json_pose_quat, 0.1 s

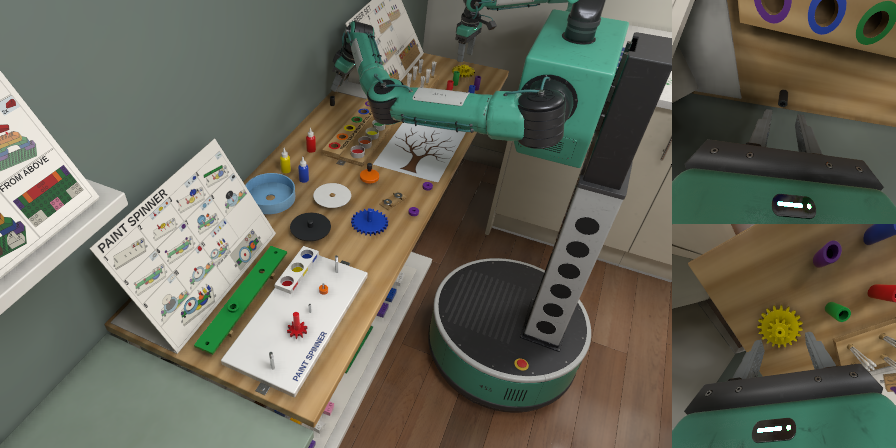R 446 -504 76, 0 0 -100, 20 98 0, 62. L 768 -79 87, 38 1 -92, -1 100 1, 35. Base. Camera -9 1470 1050, 33 -65 -68, -89 -45 0
{"right": {"position": [0.446, -0.504, 0.076], "rotation": [0.002, -0.101, -0.995, -0.001], "gripper": 0.062}, "left": {"position": [0.768, -0.079, 0.087], "rotation": [0.195, -0.006, 0.981, 0.004], "gripper": 0.035}, "base": [0.000, 0.000, 0.000]}

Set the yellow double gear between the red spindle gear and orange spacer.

{"right": {"position": [0.446, -0.505, 0.076]}, "left": {"position": [0.769, -0.079, 0.080], "rotation": [0.201, -0.003, 0.980, -0.001]}}
